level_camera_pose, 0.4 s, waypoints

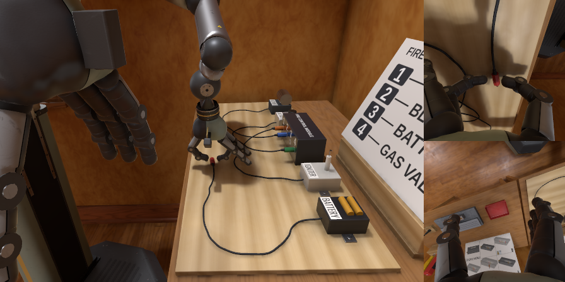R -110 137 186, 0 100 0, 27 0 96, 126, tips 0 -75 145, 23 74 147, 0 74 147, -23 74 147. L -12 430 716, 5 99 11, -99 3 13, 22, tips 0 21 129, 23 -102 129, 0 -19 131, -23 -101 131. Base. Camera 452, -2 46 89, 100 3 0
R473534297500600500527500596126t500500500i500500500m500500500r500500500 L497608429505599511401503513022t500500500i500500500m500500500r500500500 B500500500

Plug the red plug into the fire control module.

L497613431505599511401503511026t500501500i500499500m500498500r500498498
